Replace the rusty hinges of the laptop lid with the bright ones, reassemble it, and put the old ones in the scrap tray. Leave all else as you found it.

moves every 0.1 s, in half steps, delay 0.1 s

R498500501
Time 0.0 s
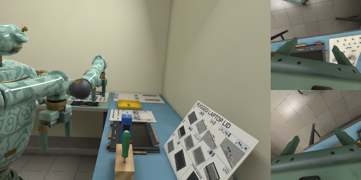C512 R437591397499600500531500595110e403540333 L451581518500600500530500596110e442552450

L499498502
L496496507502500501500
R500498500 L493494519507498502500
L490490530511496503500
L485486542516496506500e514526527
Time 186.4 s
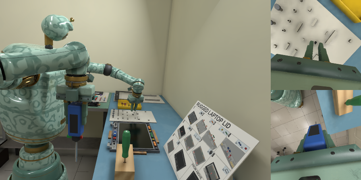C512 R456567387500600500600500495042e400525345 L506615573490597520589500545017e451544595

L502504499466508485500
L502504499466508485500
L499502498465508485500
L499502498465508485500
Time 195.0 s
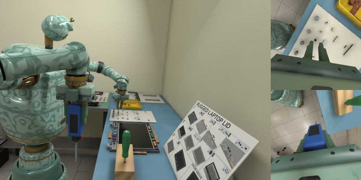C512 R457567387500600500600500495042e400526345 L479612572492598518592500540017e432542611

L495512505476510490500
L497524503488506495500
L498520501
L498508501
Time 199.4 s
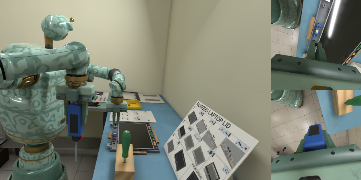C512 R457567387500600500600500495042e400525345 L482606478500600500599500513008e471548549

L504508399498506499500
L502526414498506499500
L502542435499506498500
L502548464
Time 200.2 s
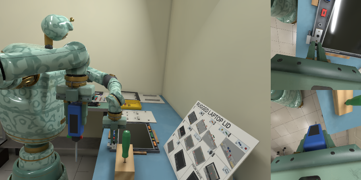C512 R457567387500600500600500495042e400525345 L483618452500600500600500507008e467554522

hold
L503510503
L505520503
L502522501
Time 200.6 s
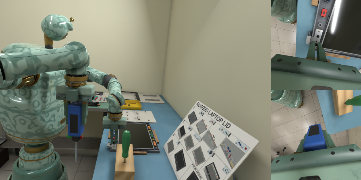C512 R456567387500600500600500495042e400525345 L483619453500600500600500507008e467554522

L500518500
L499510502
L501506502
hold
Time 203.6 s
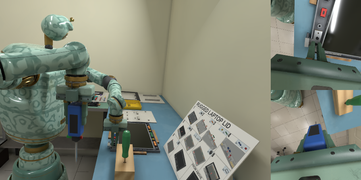C512 R457567387500600500600500495042e400525345 L484620453499600500600501507008e467555522

hold
hold
L504500501
L502506501
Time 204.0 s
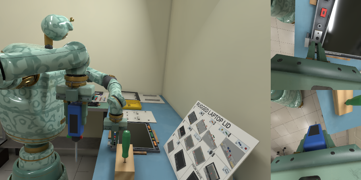C512 R456567387500600500600500495042e400525345 L484620453499600500600501507008e467555522

L502508501
L502508501
hold
hold
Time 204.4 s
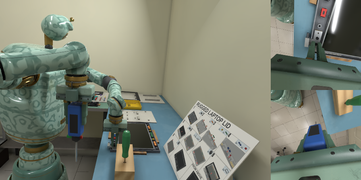C512 R456567387500600500600500495042e400525345 L484622453499600500600501507008e466556522

hold
L502490501
L502482501
L502480501499500498500
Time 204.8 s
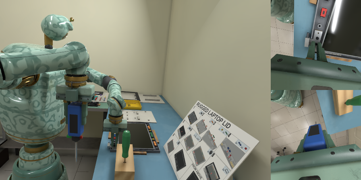C512 R456567387500600500600500495042e400525345 L484621452499600500600501507008e466556522

hold
hold
hold
L501500502
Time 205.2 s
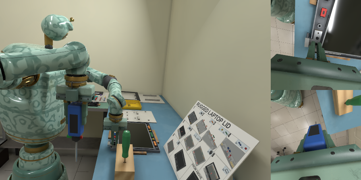C512 R456567387500600500600500495042e400525345 L484620453500600500600500507008e467555522

L501506502
L501508502
L499510502500500500507
hold
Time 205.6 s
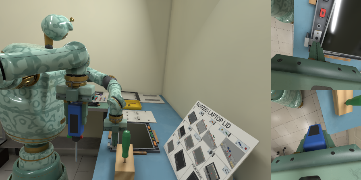C512 R457567387500600500600500495042e400525345 L484621453500600500600500507001e466555522

L496504501
L500498500
hold
hold
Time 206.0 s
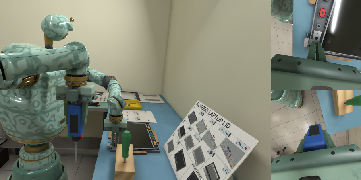C512 R457567387500600500600500495042e400525345 L485621453500600500600500507005e466556522

L498500501
hold
R504498513 L498490501498500499500
R518500547 L498468501491502498500
R529500579 L501450502481502499500
R536500598 L502444508471502500500
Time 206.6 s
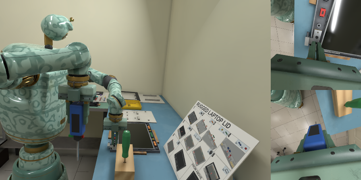C512 R458568391500600500600500495042e404523346 L484618452501600497600499506005e467555524

R539502605 L501446512465504500540
R539502607 L500448515462506498540
R541502607e597474562 L499448517462506498540
R540502605e590478568 L499448519460504499540
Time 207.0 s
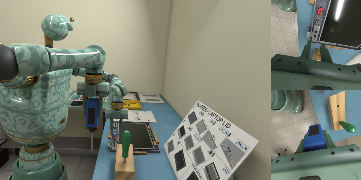C512 R466568412499600499600501495042e424516355 L485607455501596473600500504044e469556540

R539502605e585486571 L499450519461504501540
R539500607e580492577 L500450521461506501515
R539500605e575492587 L500446521461506501500
R540504605e567494589 L498450523463504500500
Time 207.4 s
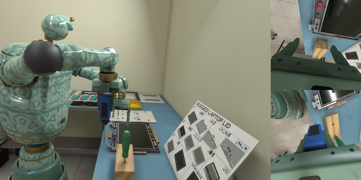C512 R475569434499600499600501495042e443513371 L485596459500585447600500500098e466562556

R538502597 L500448523461504501500
R529500579 L500446521461506503500
R520498555 L498450515463506502500
R510496526 L497462503469504501500
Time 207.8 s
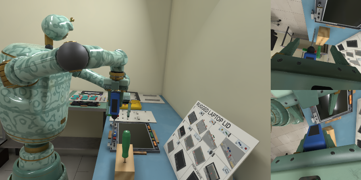C512 R483571454499600499600501495042e455512388 L485584464498567426600500497098e459569568

R502496508502502499500 L497482488478502502500
L494504473488502501500
R499498498 L495520460
L496526457
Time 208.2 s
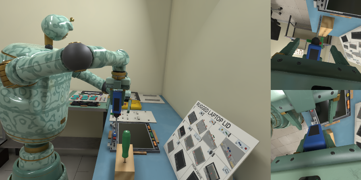C512 R485570458500600500600500494042e456512391 L485580462496553415600500495098e456574569

L496520466
L497510482
hold
hold
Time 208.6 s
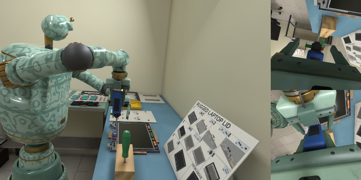C512 R485571457500600500600500494042e456512391 L484584455495553415600500495098e456576563

L498500501
hold
hold
hold
L498500501
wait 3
L512496499
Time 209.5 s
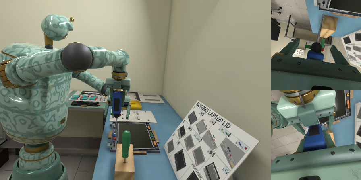C512 R485571457500600500600500494042e456512391 L484585455496553415600500495098e456577563

L524492497
L524492497
L518496497
L516498498
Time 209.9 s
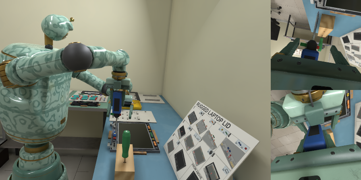C512 R485571457500600500600500494042e456512391 L488584455495553415600500495098e458575562

L514498498
L510498499
hold
hold
